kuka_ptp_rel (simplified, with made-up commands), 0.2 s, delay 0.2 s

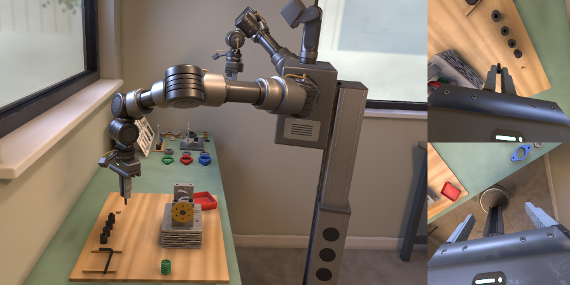R joints 131 28 -89 134 -77 39 -159, 352 -159 1272, 0 0 -100, 0 -100 0, 110. L joints 101 41 -125 78 -65 14 5, 577 418 998, -1 -1 -100, 84 -54 -1, 12. Torso joints 848. Base. Camera 92 1431 1533, 19 -93 -30, -97 -22 6

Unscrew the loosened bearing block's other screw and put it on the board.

R: PTP_REL {A1 0.84, A2 0.03, A3 0.27, A4 -0.63, A5 -0.32, A6 1.10, A7 -0.54}
L: PTP_REL {A1 -1.35, A2 -2.16, A3 -2.06, A4 -5.02, A5 1.72, A6 2.87, A7 -11.66}
L: GRIP(0.2)
SET_torso({t1 -6.8})
